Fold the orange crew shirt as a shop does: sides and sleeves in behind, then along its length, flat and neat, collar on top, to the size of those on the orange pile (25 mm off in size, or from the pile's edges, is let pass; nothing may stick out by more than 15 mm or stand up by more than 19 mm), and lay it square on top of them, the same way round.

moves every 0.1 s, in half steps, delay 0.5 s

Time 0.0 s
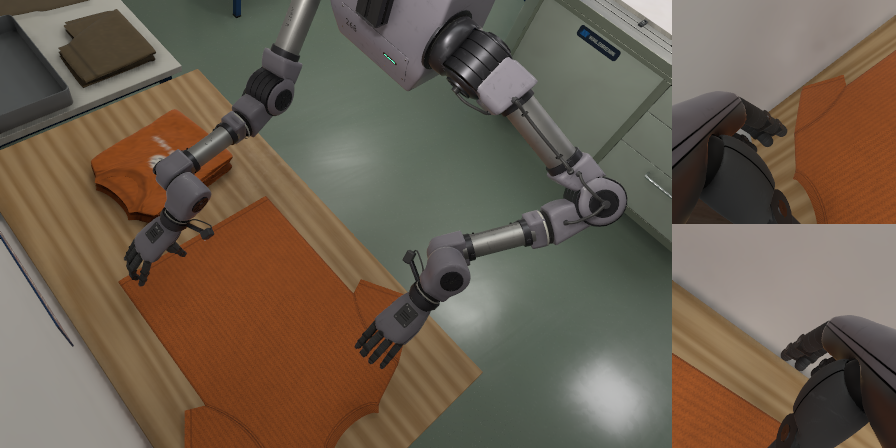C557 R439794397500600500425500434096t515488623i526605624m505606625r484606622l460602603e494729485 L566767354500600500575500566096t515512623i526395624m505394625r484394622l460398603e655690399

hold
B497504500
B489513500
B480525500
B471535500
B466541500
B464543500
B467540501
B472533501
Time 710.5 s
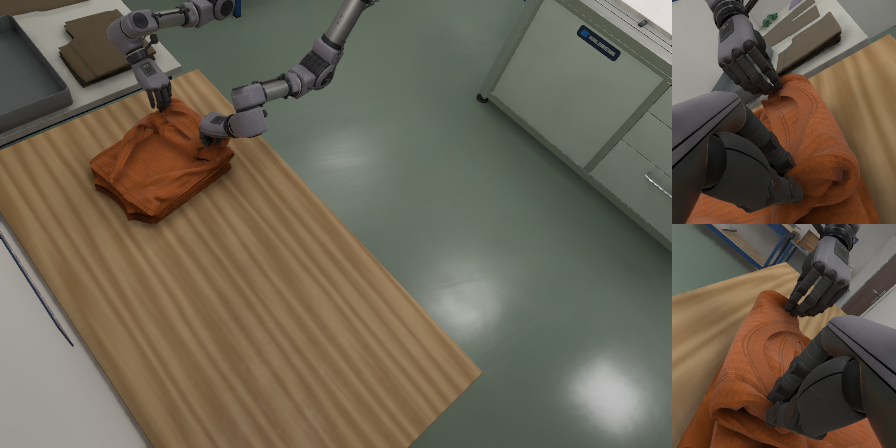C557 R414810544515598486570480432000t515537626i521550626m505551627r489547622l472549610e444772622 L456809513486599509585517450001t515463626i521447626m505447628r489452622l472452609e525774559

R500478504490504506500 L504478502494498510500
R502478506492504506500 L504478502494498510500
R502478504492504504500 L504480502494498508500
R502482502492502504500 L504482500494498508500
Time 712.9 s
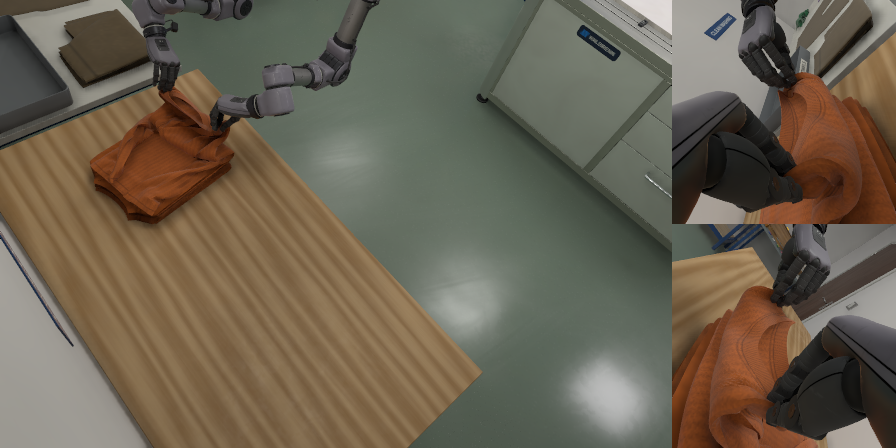C557 R417796549489588453563469429000t514538625i521550626m505551627r489547622l472549610e460782641 L460796516456588480583531454001t514463626i521447626m505447628r489452622l472452609e541782577

hold
R500500500
hold
B492500500
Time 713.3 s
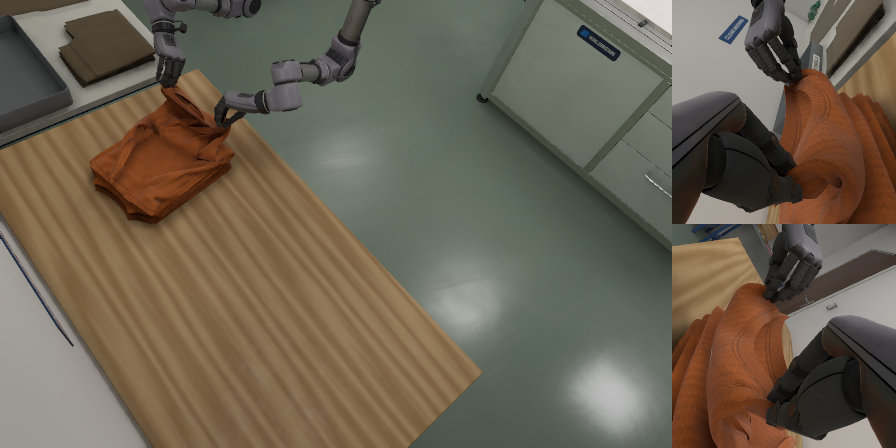C557 R418795551484583447561466429000t514538625i521550626m505551627r489547622l472549610e464783645 L461795517452584474583534455001t514463626i521447626m505447628r489452622l472452609e544783582

B477500500
L504504506500500500500 B462500500
B450500500
R502502504 L504502504 B445500500
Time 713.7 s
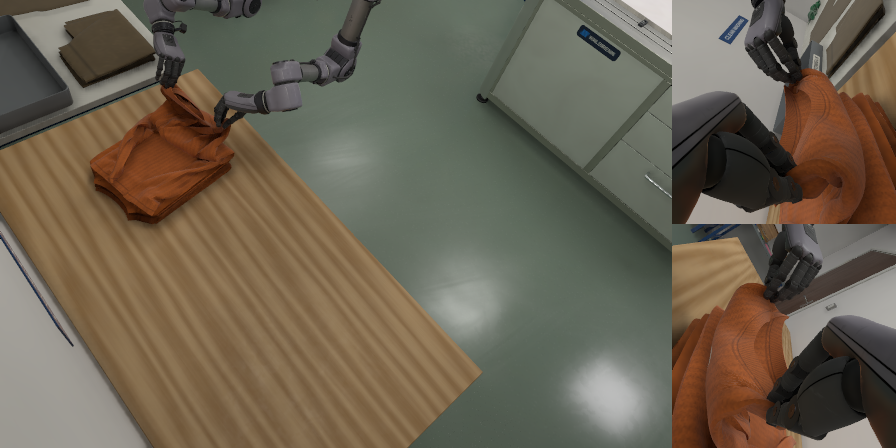C557 R418795550484583447561466429000t514538625i521550626m505551627r489547622l472549610e464783645 L461795517452584474583534455001t514463626i521447626m505447628r489452622l472452609e544783582

B445500500
B453500500
B463500500
B478500500
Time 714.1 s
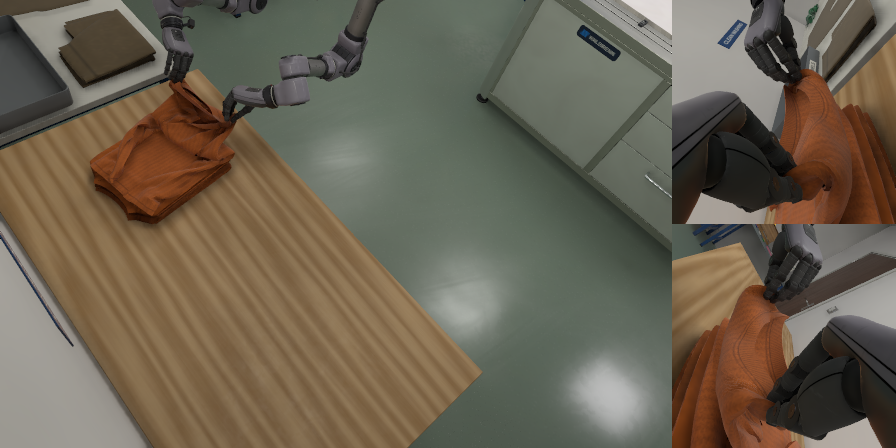C557 R427795561484583447561466429000t514538625i521550626m505551627r489547622l472549610e473783656 L470795528452584474583534455001t514463626i521447626m505447628r489452622l472452609e553783593

hold
hold
hold
hold
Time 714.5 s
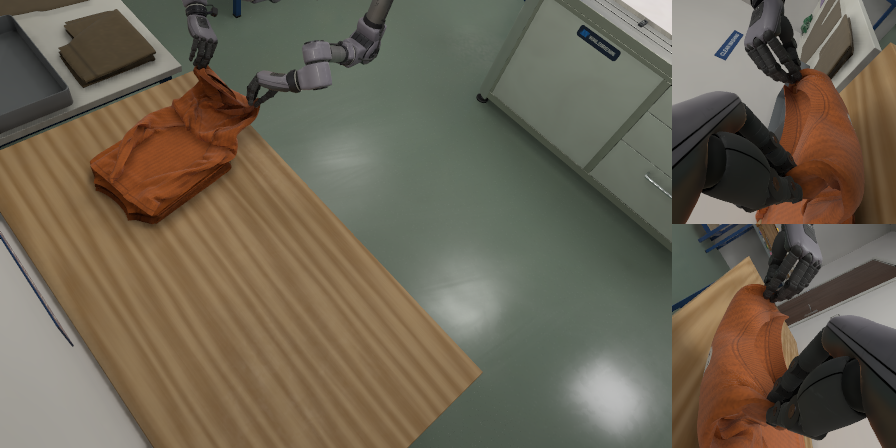C557 R439795577484583447561466429000t514538625i521550626m505551627r489547622l472549610e484783669 L483795544452584474583534455001t514463626i521447626m505447628r489452622l472452609e564783606

hold
hold
hold
hold
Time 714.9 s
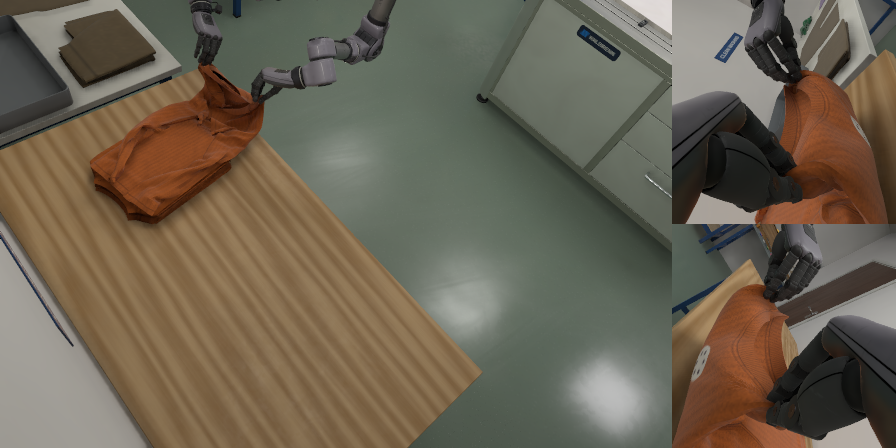C557 R441795579484583447561466429000t514538625i521550626m505551627r489547622l472549610e487783674 L485795546452583474583534455001t514463626i521447626m505447628r489452622l472452609e567783610

hold
hold
hold
hold
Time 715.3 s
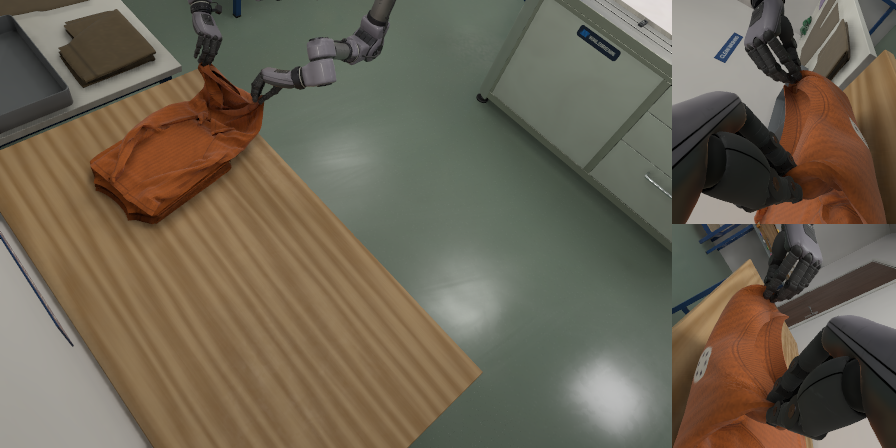C557 R441795579484583447561466429000t514538625i521550626m505551627r489547622l472549610e487783674 L485795546452584474583534455001t514463626i521447626m505447628r489452622l472452609e567783611

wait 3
R506512508498502498500 L506512506502498504500
R510526514494502494500 L512526514504498506500
R514534520492502494500 L516534520504498508500
R512532518492504494500 L514532518504496508500
R512530516494504494500 L514530514504496508500
R510530516494504494500 L514530514504498508500
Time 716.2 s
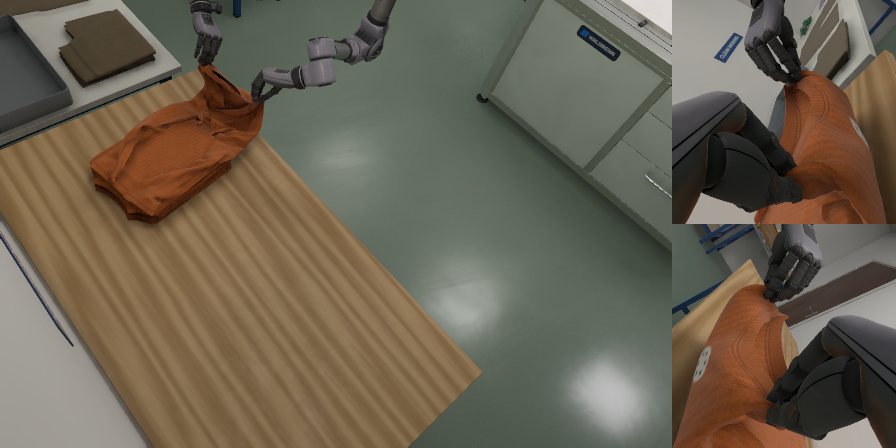C557 R441795579484583447561466429000t514538625i521550626m505551627r489547622l472549610e487783674 L485795546451583474583534455001t514463626i521447626m505447628r489452622l472452609e568783611

R508530512496500496500 L510530510504500504500
R504530506500498496500 L504530506504500500500
R500534502502498496500 L500534502504502498500
R500538502504498496500 L502540502504502498500
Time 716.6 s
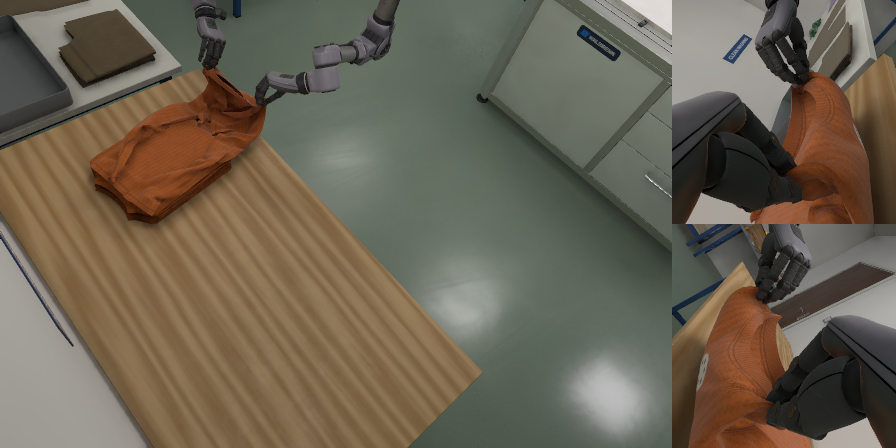C557 R444802583487581443558459429000t514538625i521550626m505551627r489547622l472549610e490784681 L488802550447581475582540458001t514463626i521447626m505447628r489452622l472452609e574784615

R502538504 L504536502504502498500
R502530502502498498500 L504528502
R502518502 L502518502
L500508502502500500500
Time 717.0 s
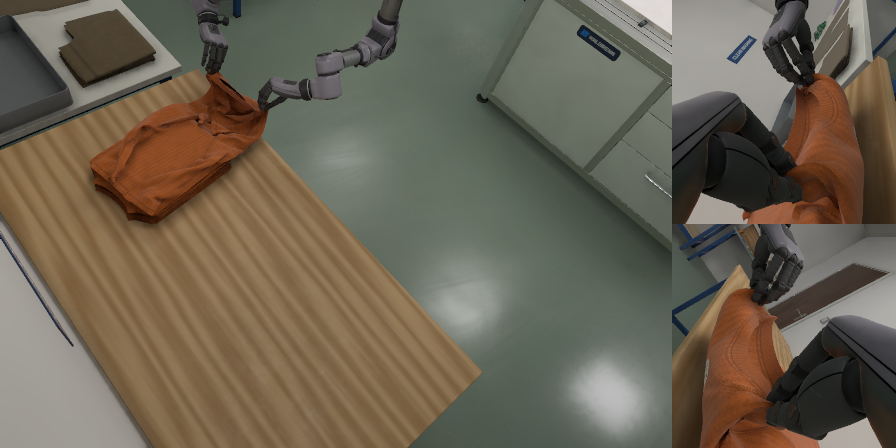C557 R446810585490580441556456430000t514538625i521550626m505551627r489547622l472549610e490784687 L489810552446581478581543460001t514463626i521447626m505447628r489452622l472452609e580784616

L500500500
hold
hold
hold
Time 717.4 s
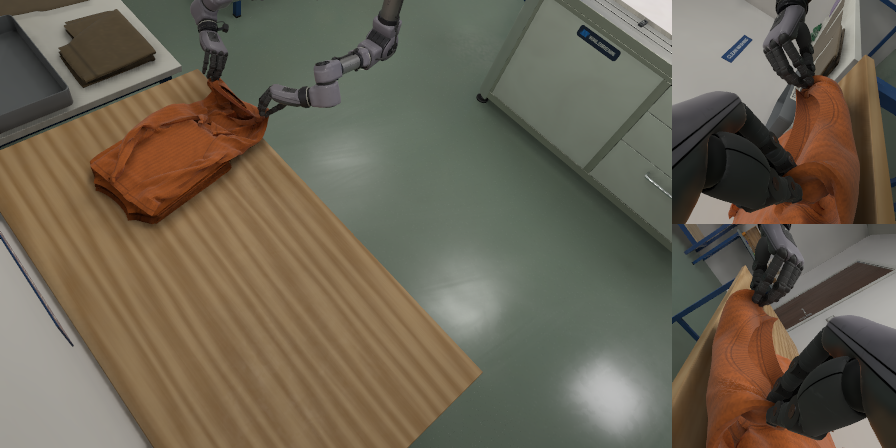C557 R446816585492582443557456430000t514538625i521550626m505551627r489547622l472549610e489784687 L490816552446582480581543460001t514463626i521447626m505447628r489452622l472452609e580784615

hold
R494508494506496498500 L494508492502504494500
R488516486514492496500 L488516486506508488500
R484516480516492496500 L484516480508508486500
R486518482516492494500 L486518482510508484500
R488520484516492494500 L488520486510510484500
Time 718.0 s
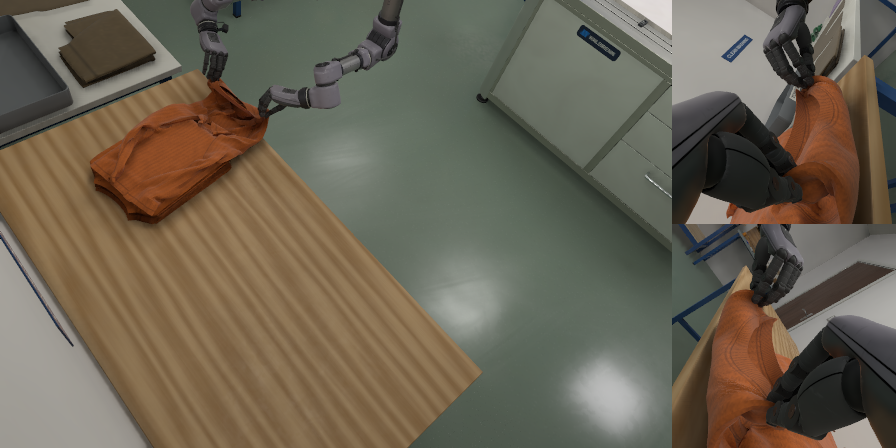C557 R446816585492582443557457430000t514538625i521550626m505551627r489547622l472549610e489784687 L490816553446582481581544460001t514463626i521447626m505447628r489452622l472452609e581784615

R486518484516490496500 L486518484508510486500
R486514482516492496500 L486514480506508486500
R486514482516494496500 L486514482506506486500
R484514478516492496500 L482514480508506484500
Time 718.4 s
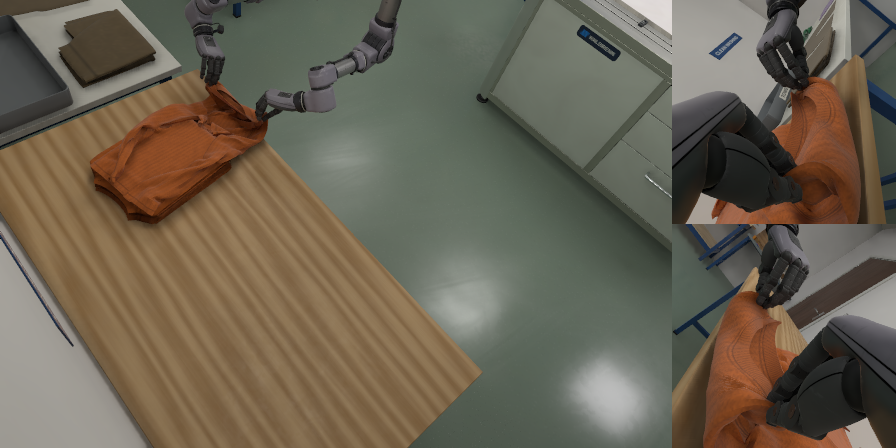C557 R444820583497587450559461429000t514538625i521550626m505551627r489547622l472549610e484783679 L488820550452587487582539458001t514463626i521447626m505447628r489452622l472452609e574784608

R480514476518492496500 L480514478508508484500
R480510476518492498500 L480512476506508484500r500501500
R488510482514494498500 L486510482506506486500
R494506490508496498500 L494506492
